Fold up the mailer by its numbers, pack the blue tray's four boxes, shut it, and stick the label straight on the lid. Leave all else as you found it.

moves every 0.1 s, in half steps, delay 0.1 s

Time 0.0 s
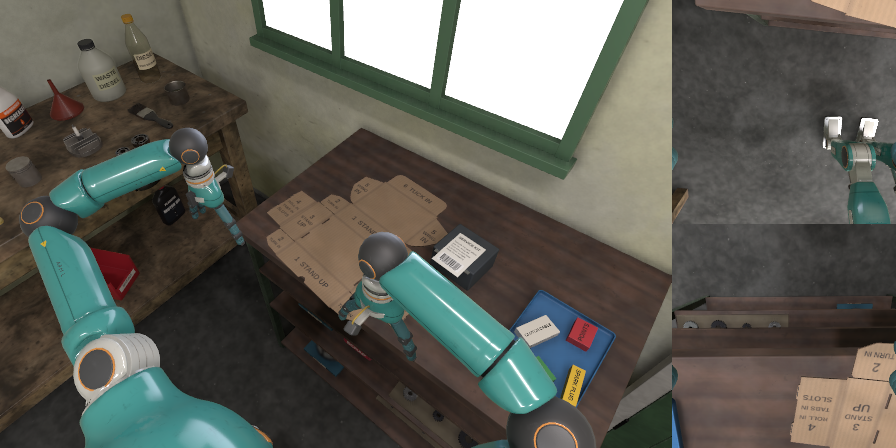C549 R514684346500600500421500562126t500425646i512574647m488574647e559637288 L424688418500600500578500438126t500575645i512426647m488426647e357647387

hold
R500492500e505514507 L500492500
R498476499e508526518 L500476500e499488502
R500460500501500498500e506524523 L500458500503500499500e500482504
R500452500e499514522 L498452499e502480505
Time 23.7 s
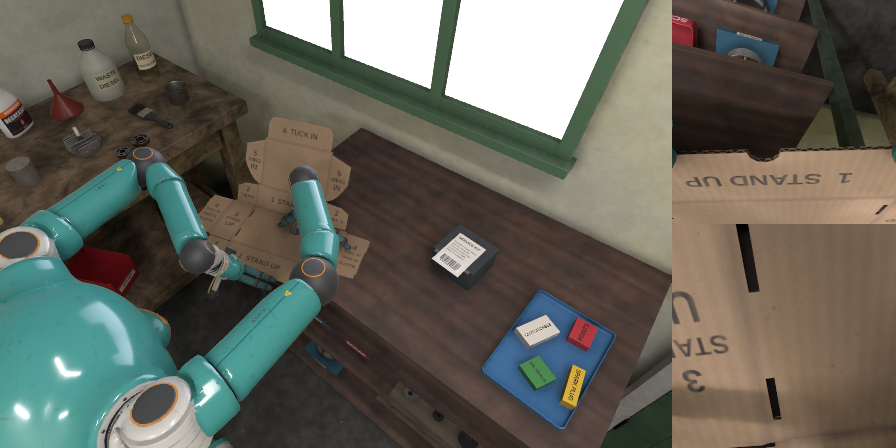C549 R477729441502600509410498545126t500396625i512602628m488602629e485666363 L432729410519588543411497545126t500576645i512426646m488424646e380666447

L508530527517498493500
Rt500502501 L514508533520496497500m500504502
Rt500503501m500499500 L516482534513494500500m500506503e519464494
L512460529m500508504e509436500
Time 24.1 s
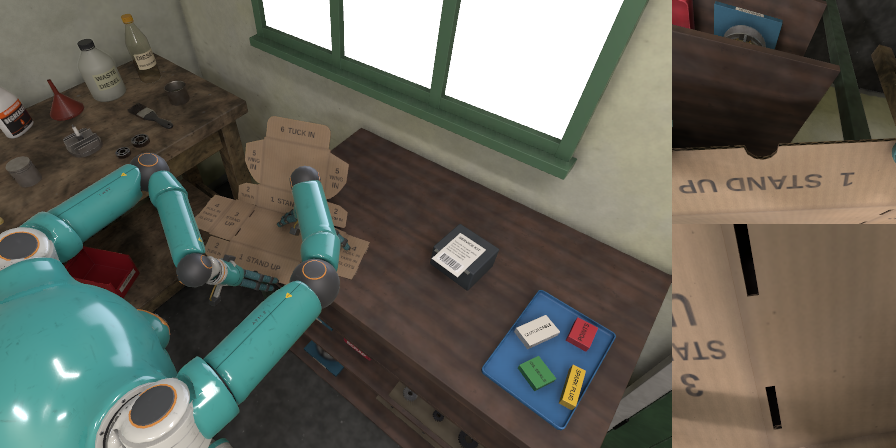C549 R477729441501600510411496545126t500397625i512603628m488602629e485667362 L433731413525581553411498546126t500576645i512426646m488420644e381669446

Rm500499500 L509450525499496506500t500499501m500509504e495442504
Rm500501499 L514446530495496504500m500507503e482452508
L519450542495494502500m500501500
Rt500501501m500502498 L524458553496494500500i500502501m500498499
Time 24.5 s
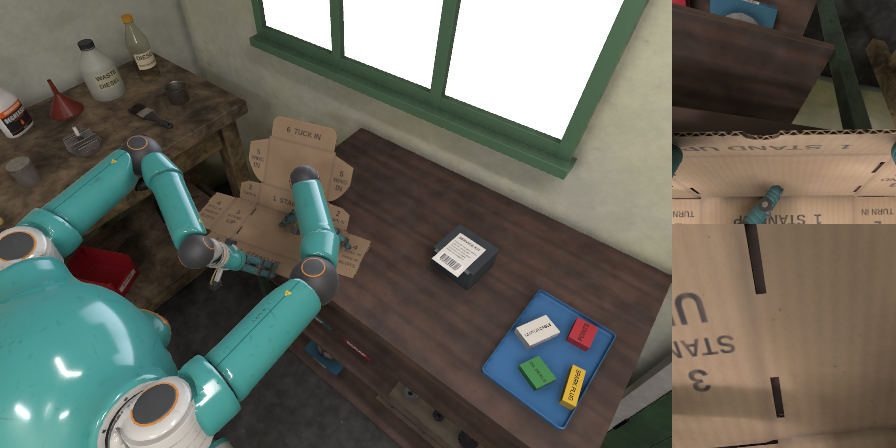C549 R478729442503600509411499545126t500399626i512602628m488601630e485666363 L434721417522583551411495546126t500575646i512425646m488429648e380657447

Rm500502498 L525472559496494500500
L524484561495494502500m500498499
Rm500503497 L523498555i500504502
L518508551497494501500i500505503
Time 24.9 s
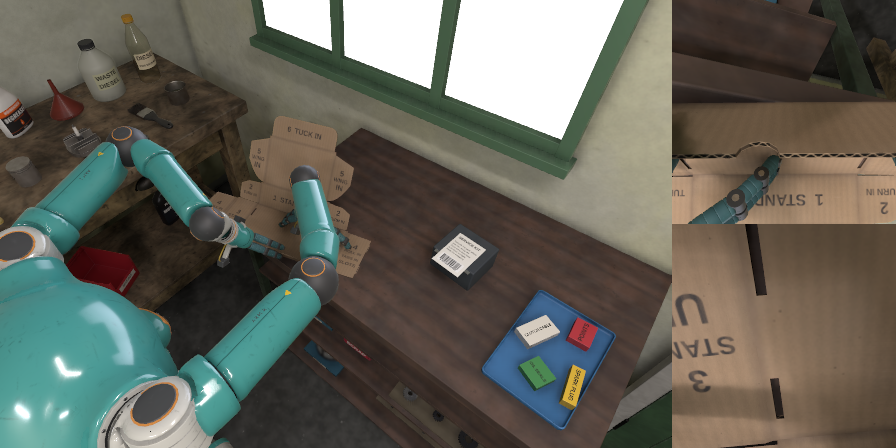C549 R478729442503600509411499545126t500398625i512602629m488601630e484666363 L439716428521585548411496546126t500575646i512423645m488427647e373653450

Rm500504497 L516516547497492501500i500506503
L517524545498490499500t500499500i500508503
Rm500504497 L511524535i500511504
Rm500499500 L506518523i500513506
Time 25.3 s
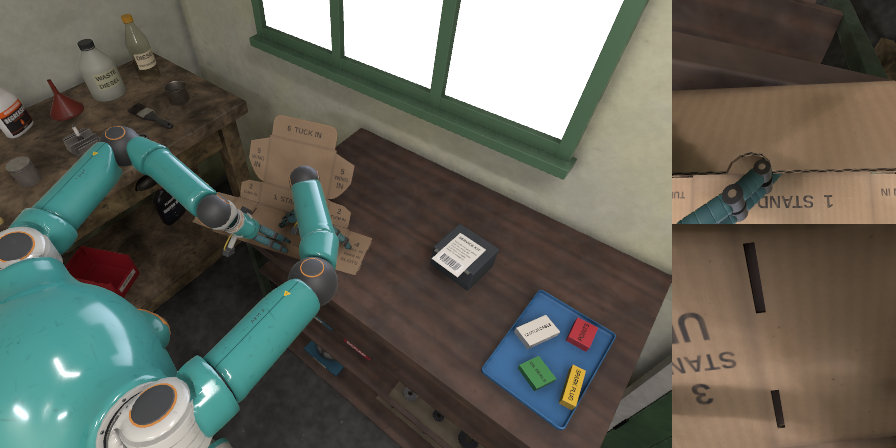C549 R478729442503600509410499545126t500398625i512602629m488604627e484666363 L442717433523587543413498549126t500575646i512418643m488424645e369653451

L499506506i500513505m500502501
Rm500498501 L490498488510484503500t500497501i500509504m500503501
L483496468511486501500t500493503i500511504m500506503e537492486
Rm500502498 L476498451512490499500t500489503i500512504m500509503
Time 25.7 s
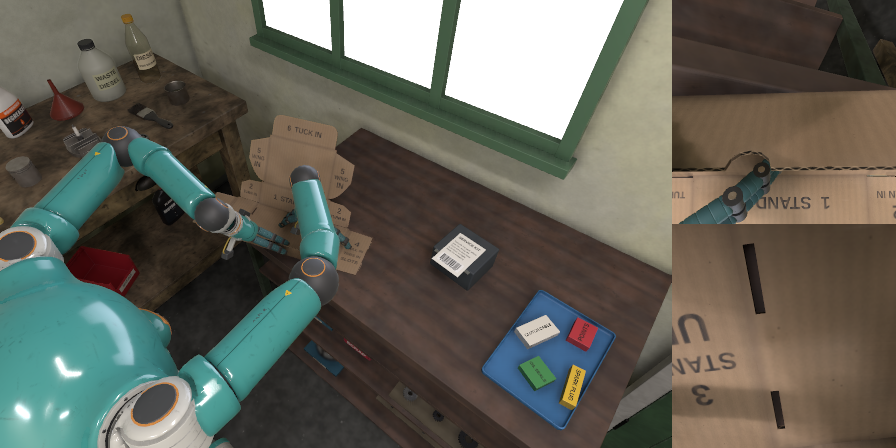C549 R478729442503600509410499544126t500398625i512602629m488601630e484666363 L440717430522586546412498547126t500573646i512420644m488425646e369653451

Ri500497502 L476510444511494497500t500503499i500504502m500500501
Rm500503498 L478526443508496498500m500497499
L484524462t500509497i500497499
Ri500498502 L493512483i500497499m500499499
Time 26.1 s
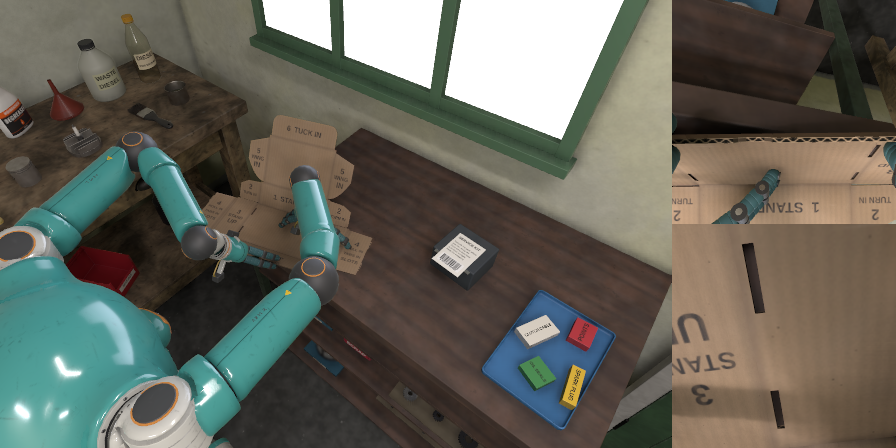C549 R478729442503600509410499544126t500398625i512602629m488603628e484666363 L435720419522583552410496544126t500573647i512427647m488427647e378655448

Rm500499501 Lt500504499i500499500
L501502503500500500500t500503499
hold
L499500502t500500499
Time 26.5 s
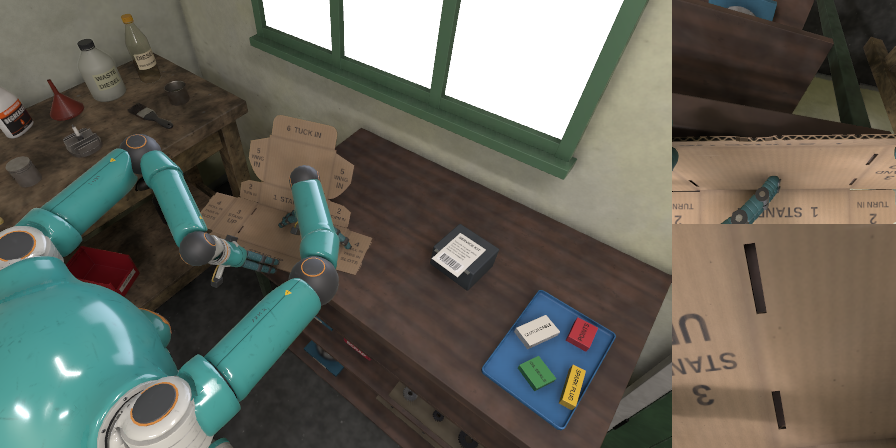C549 R478729442503600508410499544126t500398625i512603628m488603628e484666363 L435720418522582553410496544126t500577645i512426647m488426647e380656447

R502522492498502504500 L497470505496498500500
R507522488495504504500i500496503 L493428510488496501500i500499499m500498499
R509522482493504505500 L490424515480488499500t500501499i500498498m500497499
R513520480493506505500 L490448522472476492500t500499500i500499499m500499499
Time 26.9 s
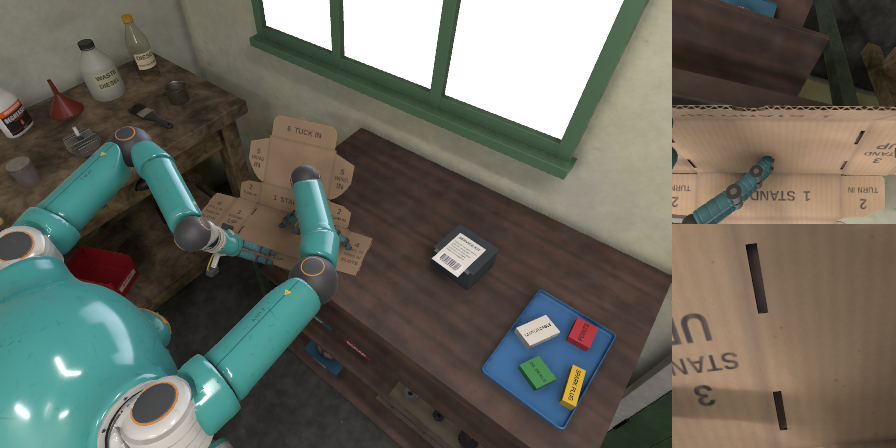C549 R478729441502600506411500545126t500398626i512603628m488603628e484666363 L433710419520585548409499541126t500577644i512426647m488425646e376652448

R516520479493506505500 L490476531466466487500t500503498i500495497m500496497e432490521
R517520482494506506500t500500502 L490496536462460482500t500499501i500500501m500501500
R517520482494506506500t500500501i500496503m500498501 L490504536460458481500t500506496i500493496m500493496
R518520480492506507500 L488506535460456481500t500501500i500499500m500499500
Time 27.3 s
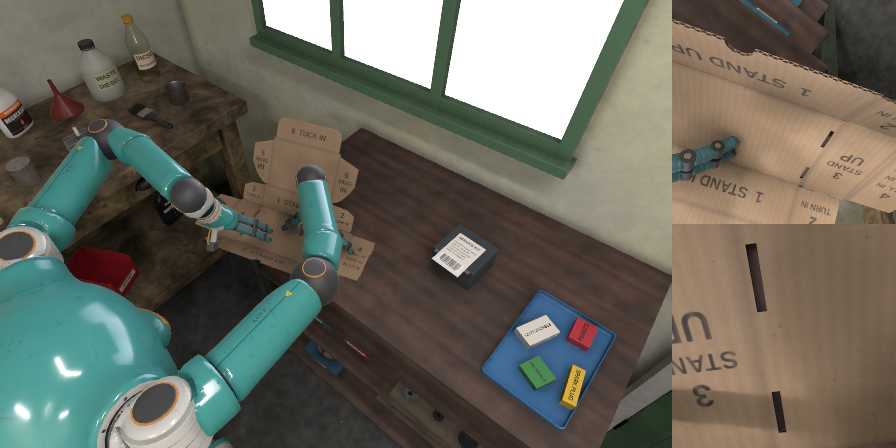C549 R480729438500600501412499547126t500397625i512602629m488603628e485667363 L431706425520593530402517513126t500578644i512423645m488423645e361649452

R518520478492506507500 L490504536461454479500t500508495i500492495m500492495
R518520480494506506500t500502502 L490504536461456479500t500499501i500500499m500499500
R518520480493506505500 L488506535458456480500t500506496i500494496m500494496
R518520480493506505500t500503502i500499501 L487506534458456480500t500501500i500499500m500499500
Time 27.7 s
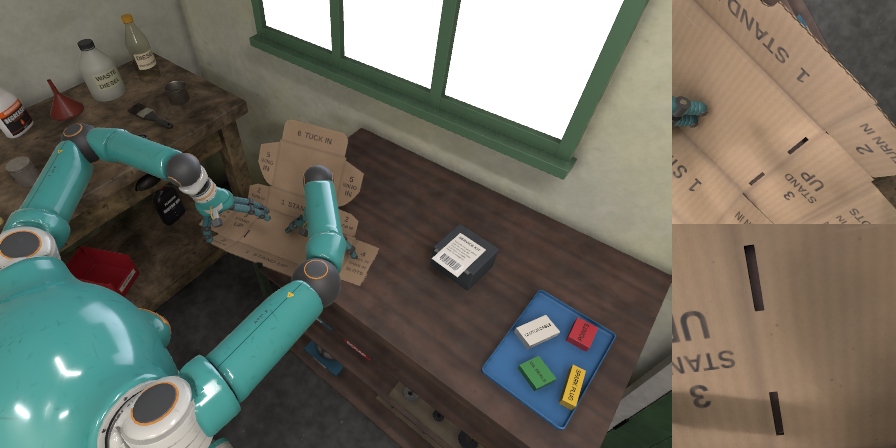C549 R482729434496600496413499550126t500397625i512601629m488602629e486667362 L428707432528595509409530473126t500582641i512419642m488418642e344653454

R518520480492506507500 L487506536461456479500t500508495i500492495m500493495
R518520478492506507500 L488506535461456479500t500502498i500498498m500498498
R516520479493508505500t500503502i500499501 L488508535460456481500t500508494i500492494m500492494
R516520479494508506500 L487508534460456481500t500503498i500500499m500499500e434494483
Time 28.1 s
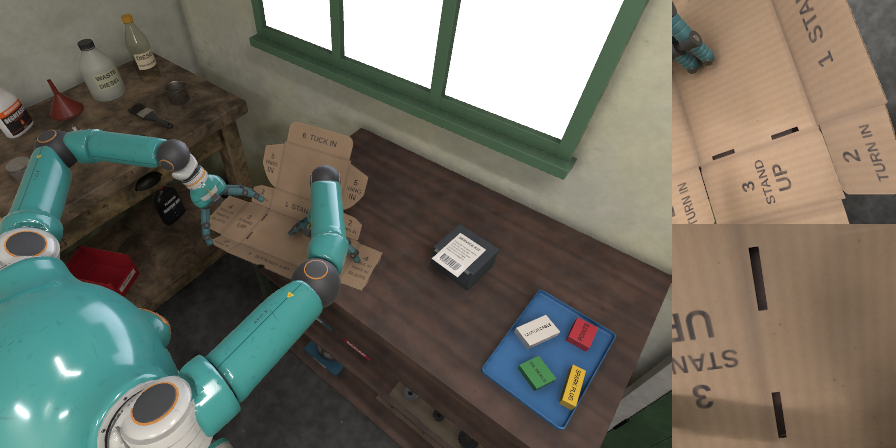C549 R485729431493599491415499552126t500398625i512601629m488603628e485667362 L425708439543590493430528435126t500588638i512413639m488414639e328656453

R518520480494506508500t500502502 L487508534461458479500t500507494i500492495m500492495
R516520479492506507500 L487506534461458479500t500502497i500499499m500499499
R515520481492506507500i500501499 L488508532460456481500t500507493i500490494m500491494
R518520480494508506500 L488508532460456481500t500508493i500490493m500490493
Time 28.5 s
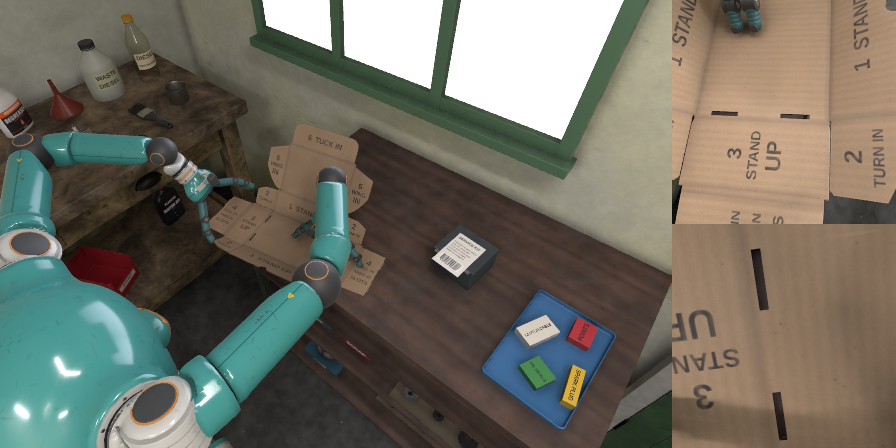C549 R486729428490599486416499555126t500398625i512601630m488603628e486667362 L422709446560578485460513409126t500594632i512408635m488408635e314655448

R514520482495506504500 L492506523472470485500
L497502510489488494500
Lm500497498
Rm500497502 Lt500501499
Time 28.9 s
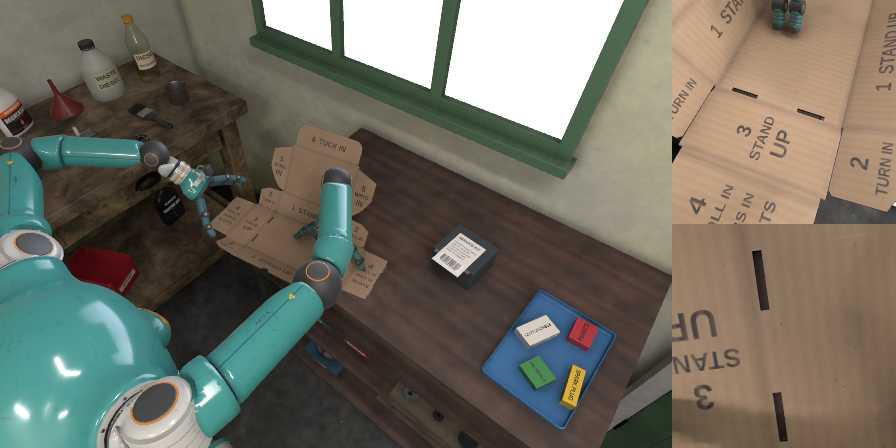C549 R488729426488598484417499556126t500398625i512602629m488603628e486667361 L420709450569570485478500402126t500601626i512400630m488400630e308655445

L503502499
hold
hold
L504500497
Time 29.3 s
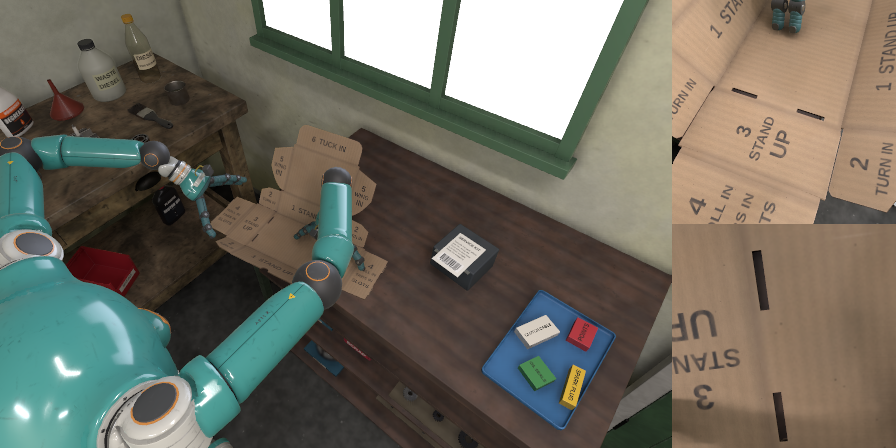C549 R488729426488598484417499556126t500398625i512602629m488603628e486667361 L421710450569571485478500402126t500602626i512400630m488398628e308655445

L506500497
Rm500496502
hold
hold
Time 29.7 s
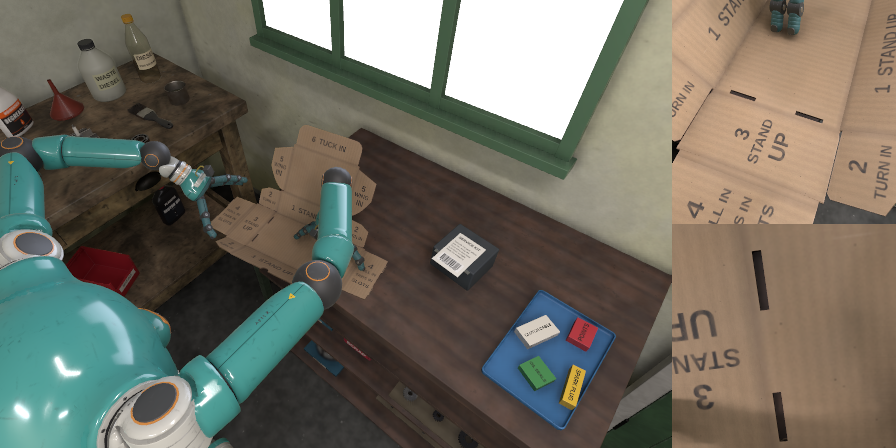C549 R488729426488598484417499556126t500398625i512602629m488603628e486667361 L421709449569571485478500403126t500602626i512400630m488398628e308655446

R508522493m500497502 L510502478517522507500t500499501i500501501m500501501
L516504457534544513500t500495505i500505504m500504504
L520504450541550517500i500505503m500506504
Rt500503503 L518504449541552517500t500495505i500505503
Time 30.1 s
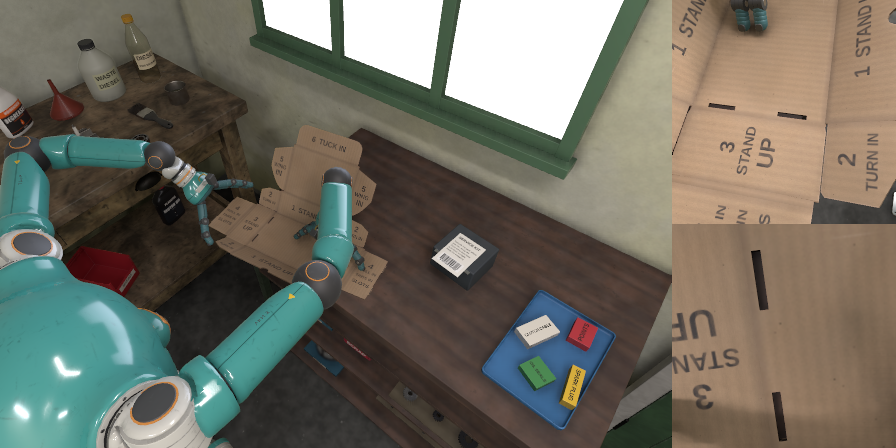C549 R488729426488598485417498556126t500398625i512602629m488603628e486667361 L423710443561578483457514411126t500599628i512402632m488399630e312656447

L518502449540552519500t500494505i500504502
L518502449540550519500t500493505i500504502m500507503e571500520
L521502448541552517500t500494505i500504502m500504502e575494517
L519504447539550516500t500495504i500504503m500507505
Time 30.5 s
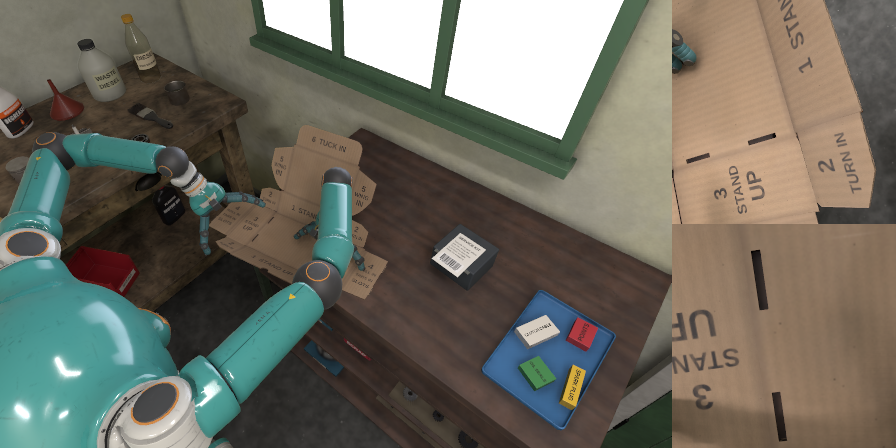C549 R488729426488598485417498556126t500397625i512602629m488603628e486668361 L426711432543589488424529442126t500592634i512408635m488407634e326657452

L519504447539550516500t500495504i500506504
L518506446540550519500t500494504i500505504m500506504
L519504447540550519500t500494504i500506504m500507505
L519504447539552516500t500494503i500505503m500507504
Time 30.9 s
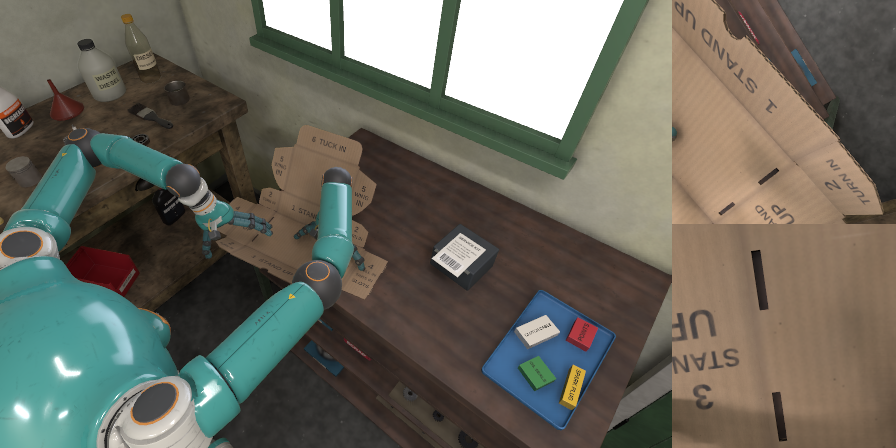C549 R488729426488598484417498556126t500398625i512602629m488603628e486667361 L430711420529596502405529486126t500586639i512413639m488413639e345657455

L518504446539552516500t500495503i500506504m500506504
Rm500496503 L517504448541550517500m500506503
L517506448541550517500t500498502i500504503m500505503e604476467
L518510449537548515500t500498502i500505503m500505503
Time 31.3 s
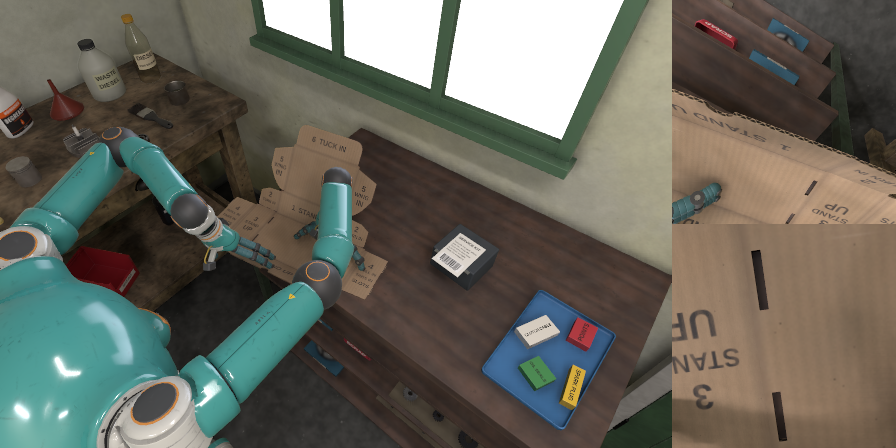C549 R488729426488598484417498556126t500398625i512602629m488603628e486667361 L433712409521595522406513531126t500580642i512419643m488420643e367654451

L518526462530536512500t500496502i500506503
Rt500504503 L517544477521524507500t500495502m500504502
L518558492515512501500t500493502i500506502m500505502
Rm500495503 L520562506511504497500t500499501i500502501m500502501
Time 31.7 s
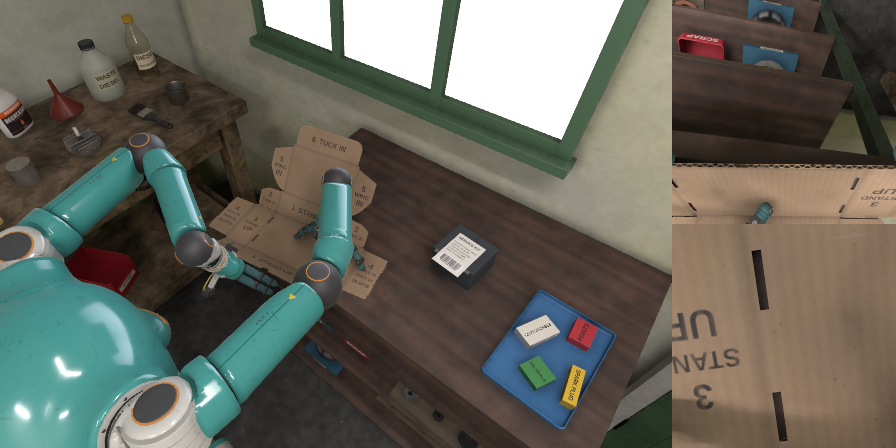C549 R488729426488598484417499556126t500398625i512602629m488603628e486667362 L437719402521590537416497555126t500576645i512425646m488425646e385653444

L521542520515500490500t500496502i500505502m500505502
L522516532521500486500t500502500i500499500m500499500
Rt500503503m500495503 L521490534516500491500
L520468531t500502499
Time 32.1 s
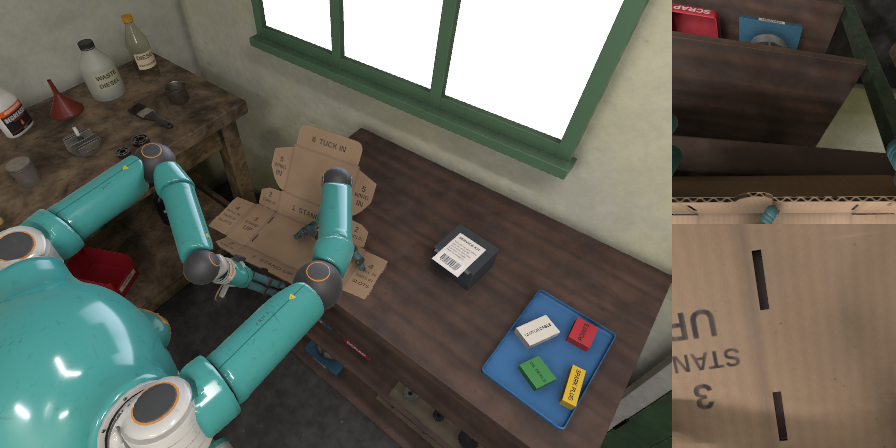C549 R488729426488598485417498556126t500398625i512602629m488602628e486667361 L441725407528583548417496555126t500574646i512428647m488428647e389659442

L521458534
L525460538497498501500e478462511
Rm500496503 L527470544494498503500
L530480550494500503500
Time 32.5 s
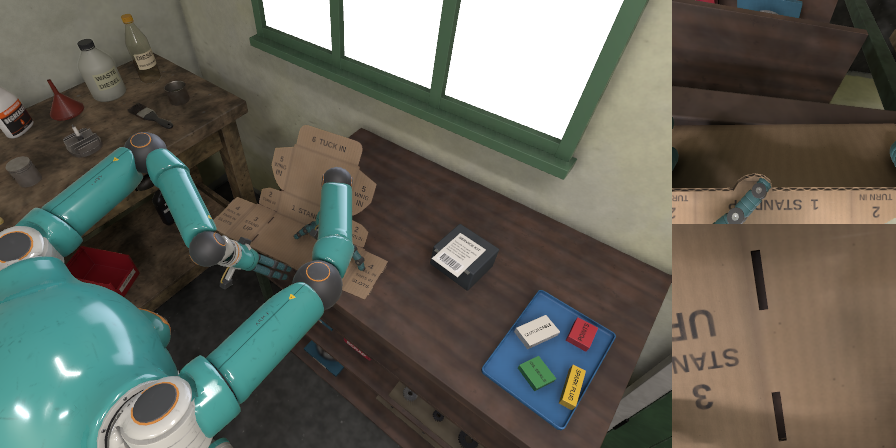C549 R488729426487598485417498556126t500398625i512602629m488602629e486668361 L445717414527583548416496555126t500575646i512426647m488426647e385653444

L530492550495500502500
L528502549495498502500
L524514540
L519518533497498501500m500501500
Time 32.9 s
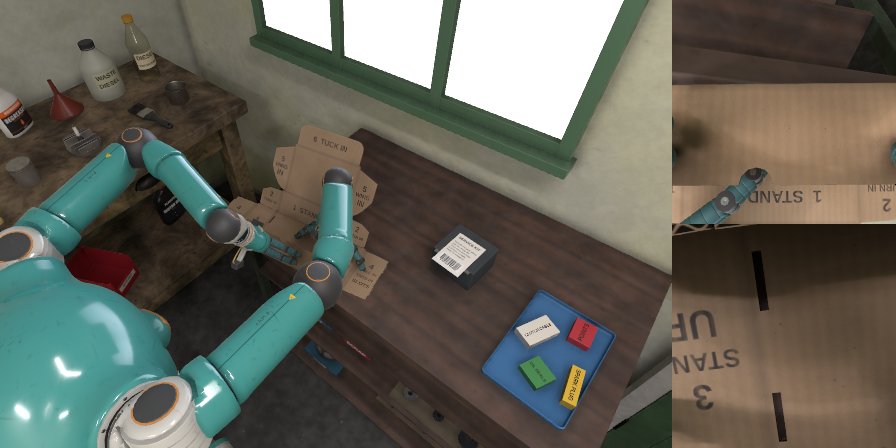C549 R488729426488598485418498557126t500398625i512602629m488603628e486667361 L451716424525586544417496555126t500575645i512426647m488425646e381651446

Rt500504504 L513516523497500501500
L507510513m500502500
L498498495
L487488477504500497500m500502501
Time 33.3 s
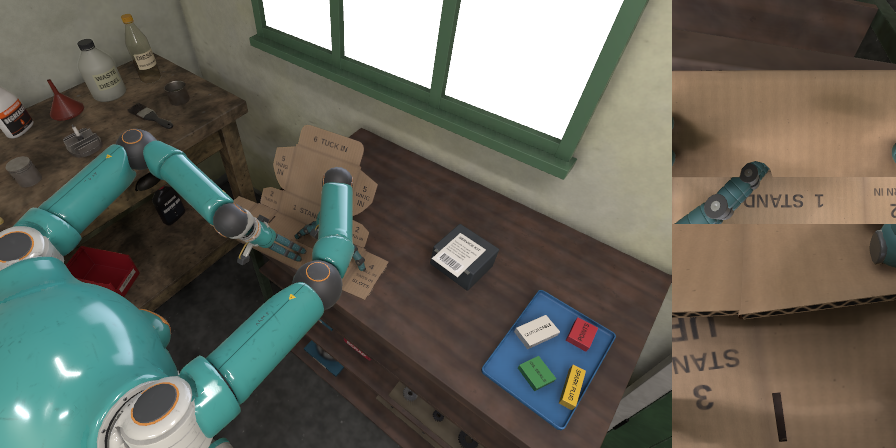C549 R488729426488598485418499557126t500398625i512602629m488603628e486667361 L452718427525587543416497555126t500576645i512426647m488425646e380652447

Rm500495504 L476488460506500497500
L471496448505500498500m500503501
L470508446505500498500m500503501e525500486
L471512448505500498500e529502484
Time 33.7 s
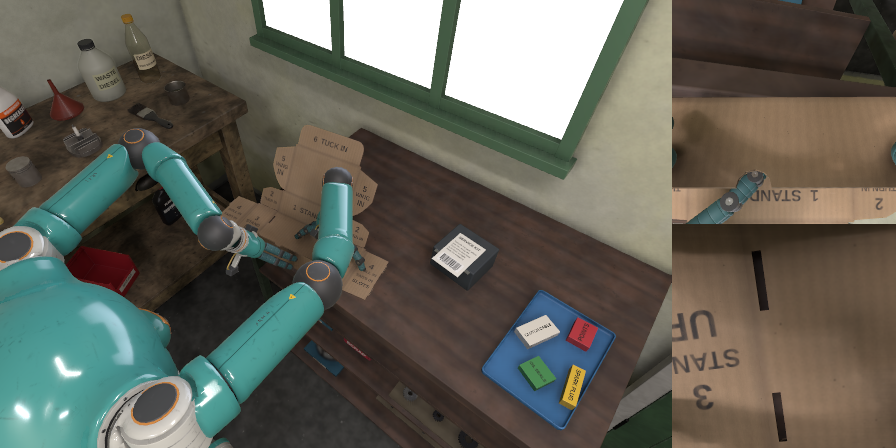C549 R488729426488598485418499557126t500398626i512602629m488603628e486667361 L447715418527584546417496555126t500575645i512426647m488426646e382651446

Rm500494504 L473484461500498500500m500500501
Rt500505503 L476450478493496501500t500502499i500498499m500497499
L477442501483488498500
L477454517473476495500t500504498i500496498m500496498
